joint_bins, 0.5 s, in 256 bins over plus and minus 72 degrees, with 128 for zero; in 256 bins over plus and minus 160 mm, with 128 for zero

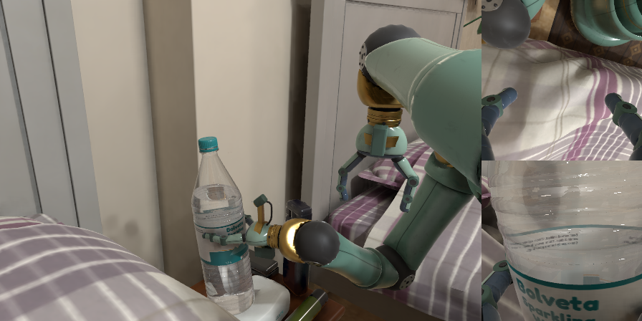R joints 31 7 -27 117 127 72 -41, 517 -158 289, 87 -48 -8, -48 -88 0, 78, tips 0 -33 98, 0 56 91. L joints 129 23 -80 115 -62 97 -112, 319 -2 408, 0 0 -100, -88 47 0, 61, tips 0 36 96, 0 -36 97. Torso joints 130. Camera 504 416 605, -4 -95 -32, -100 4 0

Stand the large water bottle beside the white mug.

144 130 143 99 128 122 138 193 128 128 128 128 128 128 128 128 128 128 128 128 128 188 128 128 128 128 128 128 128
